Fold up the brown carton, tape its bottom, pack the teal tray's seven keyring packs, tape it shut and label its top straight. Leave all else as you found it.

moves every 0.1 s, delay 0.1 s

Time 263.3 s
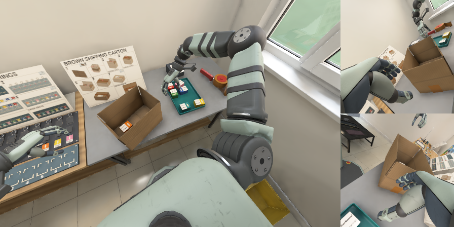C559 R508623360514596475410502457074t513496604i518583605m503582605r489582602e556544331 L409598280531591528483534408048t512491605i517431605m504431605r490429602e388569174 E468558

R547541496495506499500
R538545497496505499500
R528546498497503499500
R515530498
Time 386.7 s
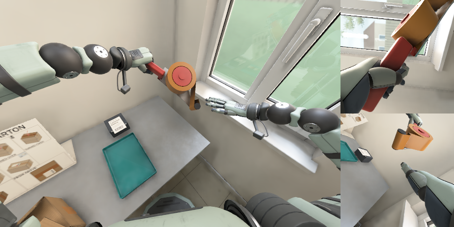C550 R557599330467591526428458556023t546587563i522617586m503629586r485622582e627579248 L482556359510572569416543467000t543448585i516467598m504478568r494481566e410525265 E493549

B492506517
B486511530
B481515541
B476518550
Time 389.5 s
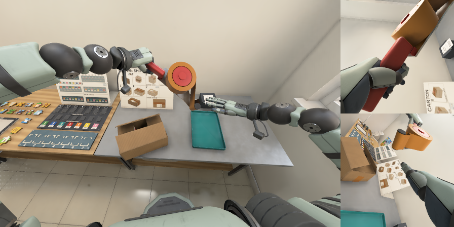C550 R557599330467591526428458556023t546587563i522618585m503629586r485622582e627579248 L483556359510572569416543467000t543448585i516467598m504478568r494481566e410525265 E493549

R499501498 L499500497
R499505498e500506501 L498504498e501507501
R499511499e500512502 L498511498e501513501
R499516499e500517502 L499516498e500519501
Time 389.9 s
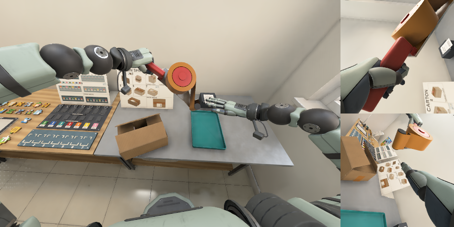C550 R557599330467591526428458556024t546587563i522618585m503629586r485622582e628578248 L482557359510572569416544467000t543448585i516467598m504478568r494481566e410524265 E493549

R499520499e500519501 L500519498e500522502
R499524498e500522500 L499523498e499524503
R499523498e500521500 L499522498e499523503
R499520499e500519501 L499519498e499522502
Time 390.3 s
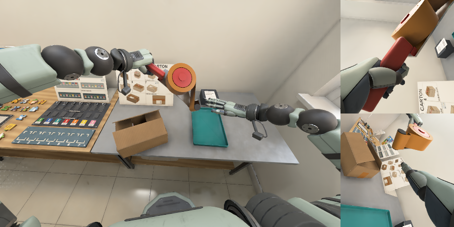C550 R557600330467591526428458556024t546587563i522618585m503629586r485622582e627578248 L483558359510572569416543467000t543448585i516467598m504478568r494481566e410524265 E493549

R499519499e500519501 L499518498e500521501
R499519499e500520501 L499519498e500521501
R499520498e500520501 L499519498e500522502
R500519498i500499500e500519501 L499518498e499522501
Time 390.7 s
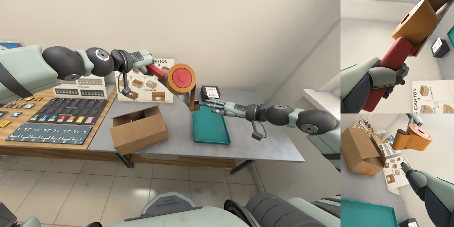C550 R557601330467591526428458556024t546587563i522618584m503629586r485622582e627578248 L483558359510572569416544467000t543448585i516467598m504478568r494481566e410524265 E493549

R500519499i500502497e500519501 L498518498e499522501
R499519499e500520501 L498519498e499522501
R499520499e500520501 L499520498e500522502
R499519499e500520501 L499518498e500521501
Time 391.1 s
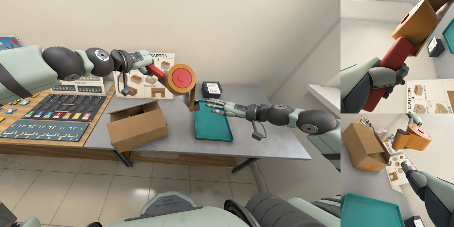C550 R557601330467591526428458556023t546587563i522618585m503629586r485622582e628578248 L482558359510572569416544467000t543448585i516467598m504478568r494481566e409524265 E493549

R499518498e500519501 L499517498e500521501
R499519498e500520501 L499518498e500522502
R499519499e500520501 L499518498e500522502
R499518499e500519501 L499518498e500522501
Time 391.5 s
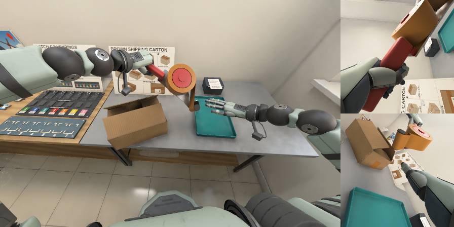C550 R557601330467591526428458556024t546587563i522618585m503629586r485622582e628578248 L482558359510572569416543467000t543448585i516467598m504478568r494481566e410524265 E493549

R499520499e500520501 L499519498e500522501
R499521498e500521501 L499519498e500523502
R500518499e500521501 L500517498e500522501
R500513499e500519503 L499513498e501520500
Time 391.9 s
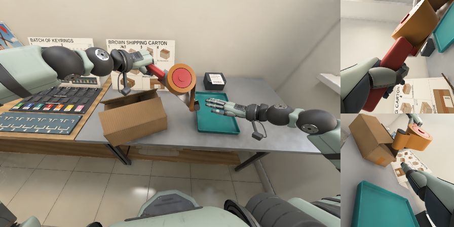C550 R557600330467591526428458556024t546587563i522618585m503629586r485622582e628578248 L483558359510572569416543467000t543448585i516467598m504478568r494481566e410524265 E493549

R499508499e500512502 L499507498e500514501
Le500507502
hold
Ri500499500
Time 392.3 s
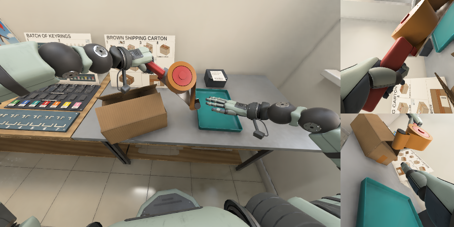C550 R557598330467591526429458556024t546587563i522618584m503629586r485622582e627578249 L483556359510572569416543467000t543448585i516467598m504478568r494481566e410525265 E493549

Ri501502497
hold
E502498
Ri500503496 E518485
E546463
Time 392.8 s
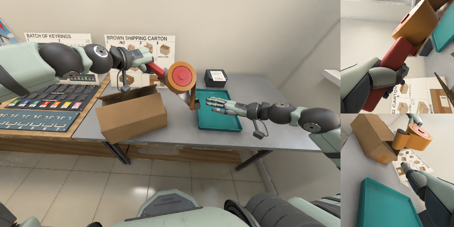C550 R557599330467591526429458556023t546587563i522618585m503629586r485622582e628579248 L483556359511572569416543467000t543448585i516467598m504478568r494481566e410525265 E493549

E572442
E581434
E567445
hold
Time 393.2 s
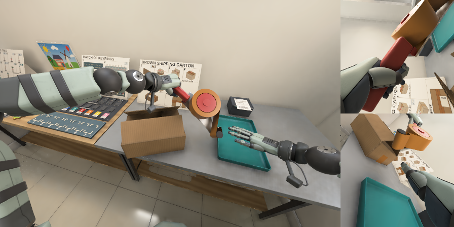C538 R580603312474591533444458572024t546587563i522618585m503629586r485622582e628583215 L515561358527572564411543489000t543448585i516467598m504478568r494481566e421529285 E507537

hold
hold
hold
hold
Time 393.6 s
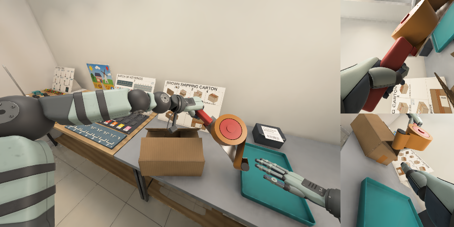C531 R591606299479591537455458579024t546587563i522618585m503629586r485622582e626586197 L533563354536572560410543501000t543448585i516467598m504478568r494481566e430532294 E515531

hold
Ri500499500
Ri500502497 L499497499499500499500
L499489501503501500500e502500501
L499475503509503503500e503498500
L499461505516504506500e504496499
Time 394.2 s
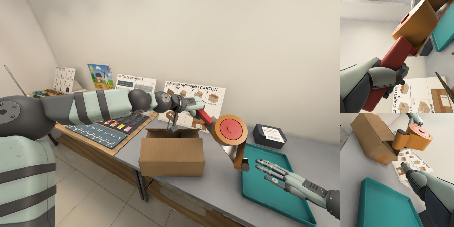C531 R591606299479591537455458579023t546587563i522617585m503629586r485622582e625586197 L533562355535571561410543503000t543448585i516467598m504478568r494481566e430532294 E515531

L499449504522504508500e506495497
L498443503526505510500e506494496
L496440500528505510500e505494495
L493440498529504509500e503495495
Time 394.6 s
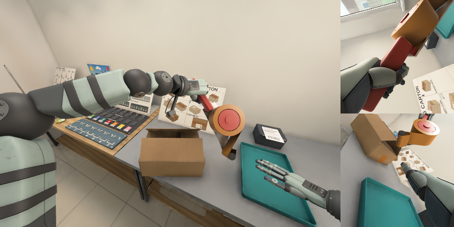C531 R591606299479591537455458579024t546587563i522618585m503629586r485622582e625586197 L533541357532552579406526521000t543448585i516467598m504478568r494481566e432529293 E515531

L491444495527503508500e502496496
L491451494523502506500e502496497
L493462494517501504500e502497498
L494475495511500503500e502499499
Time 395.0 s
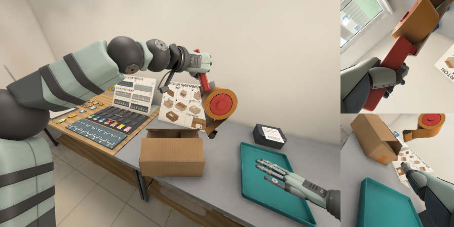C531 R591606299479591537455458579024t546587563i522618585m503629586r485622582e626586197 L530516357532519593405502532000t543448585i516467598m504478568r494481567e433527290 E515531

L496487497505500501500
hold
hold
Ri500499500
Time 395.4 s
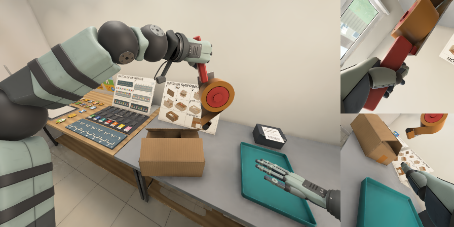C531 R591606299479591537455458579024t546587563i522618584m503629586r485622582e626586197 L529509356531510594405496532000t543448585i516467598m504478568r494480567e433527290 E515531

Ri500502497
R495497500 Lt496490493
R478488504500497500500i501504495
R461480508501495500500
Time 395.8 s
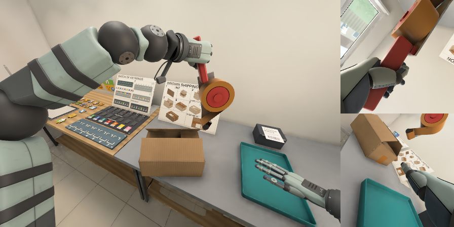C531 R589605300479591536454458578023t546587563i522618585m503629586r485622582e625585198 L529510356531510594405496532000t543448585i516467598m504478568r494480567e433527290 E515531

R455476510501494500500 L498499499
R454475510501494500500
R454476510501494501500 Lt498490492
R454478510501495501500i500499500
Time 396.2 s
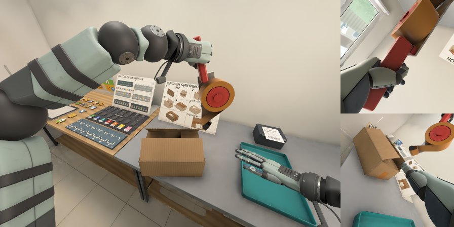C531 R568593305475590535447457573024t546587563i522618584m503629586r485622582e627573212 L529510356531510594405496532000t542448585i516467598m504478568r494480567e433527290 E515531

R453482510500497500500i500502497
R451487510
R449491510501501500500
R449494510e482472544
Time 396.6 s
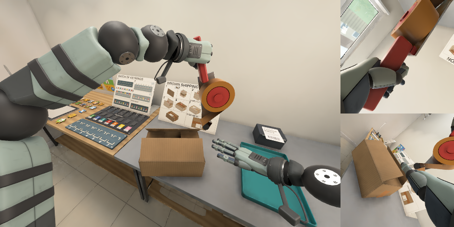C531 R549588309474590534445457572023t546587563i522618585m503629586r485622582e625562224 L529510356531510594405496532000t543447585i516467598m504478568r494480567e433527289 E515531

R449495510501502500500e476472546
R449496511500503500500e470471546
R449496511500503500500e463470543
R449496511501503500500e459472540 L499499498500500500500
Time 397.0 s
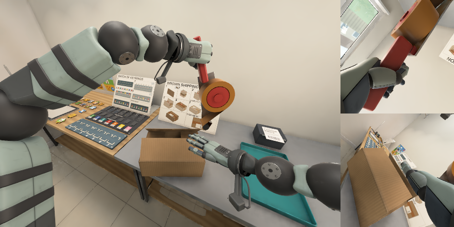C531 R527586315475590535448457573024t546587563i522618585m503629586r485622582e615549243 L529510356531510594405496532000t543447585i516467598m504478568r494480567e433527289 E515531

R450496513501502500500 L502500498
R452497516501502500500 L507503498500500501500
R455499522 L515508499500500504500
R458500527 L521512499500500505500
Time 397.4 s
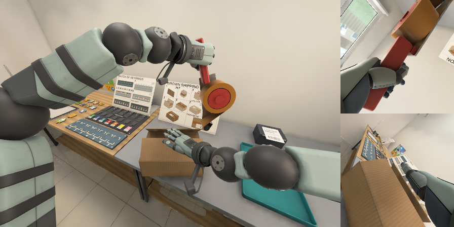C531 R506585322476590537450456575024t546587563i522618585m503629586r485622582e595538260 L532511356531510595405493532000t543447585i516467598m504478568r494480567e435526289 E515531

R459501529i500499500 L525514499500500505500
R459500529500501501500i500502497e457506526 L526514499500500506500
R459500529e457509523 L525514498500500506500
R459501529e456509519 L524514497500500506500
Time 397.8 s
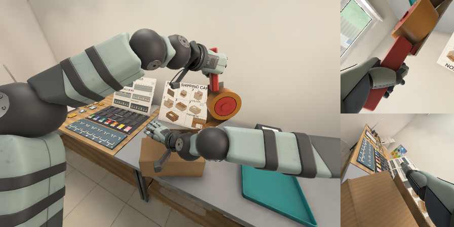C532 R487585335476590536451457576023t546587563i522617586m503629586r485622582e576537271 L542518356530512595407484532000t543447585i516467598m504478568r494480567e444525290 E515531

R461503528501500500500e458511516 L523513498500500506500
R467506524e463514514 L520511498500500505500
R478515515 L514507498500500503500
R489522508 L509504498500500502500
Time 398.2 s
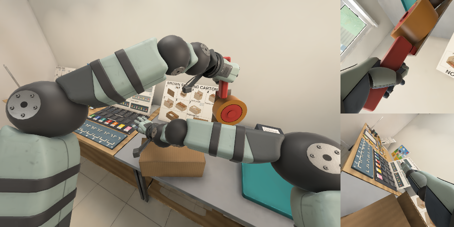C532 R472588346476590536451457576024t546587563i522618585m503629586r485622582e558542278 L552524355529514595408476532000t543447584i516467598m504478568r494480567e454524289 E515531

R496525503 L509507498500500503500
R500525500502500501500 L512513498499500505500
R502524499 L518520498499500507500
R502523499502500501500r500499501 L523526497500500509500
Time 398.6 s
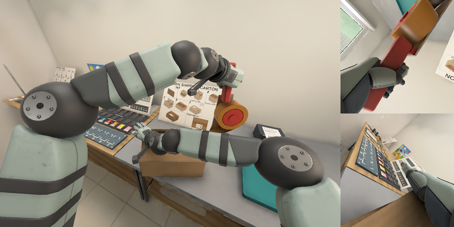C531 R470599348476589538452455575024t546587563i522618585m503629586r485622582e554547282 L556529356528516595410470531000t543447584i516467598m504478568r494480567e459524289 E515531

R501521499501498501500t500501500 L523532498500500510500e527508503
R501519499500494501500 L519536499500500509500e523511505
R501516499500490500500t500500499r499501499 L515542500499500508500e518512507
R501512499500488500500t501500500r500501499 L512542500499500507500
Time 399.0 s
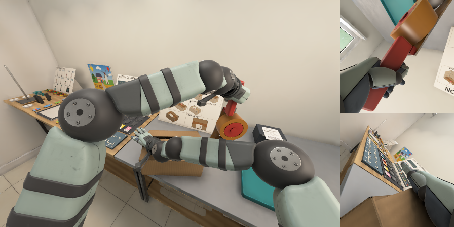C531 R469606348473588539448453571023t546587563i522618585m503629586r485621583e555551284 L565544355526519595415457531000t543447584i516467598m505478568r494481567e469527290 E515531

R501506499499491501500t501500500i500499500 L506525499
Ri500502497
Rr500500499
Rt501500500
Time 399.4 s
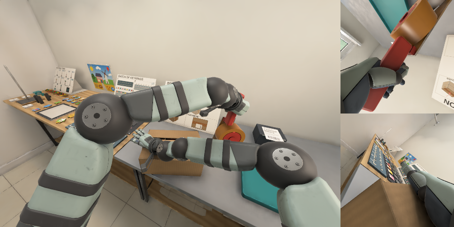C531 R469607348469588536442452566023t548587562i522617586m503629586r485622582e559553285 L568554355524520595417454531000t543447584i516467598m505478568r494481567e473530292 E515531

Rt501500500r500500499
hold
Rt498500501 L500499500
Rt499500501r500500501 L500500501
Rt498500500
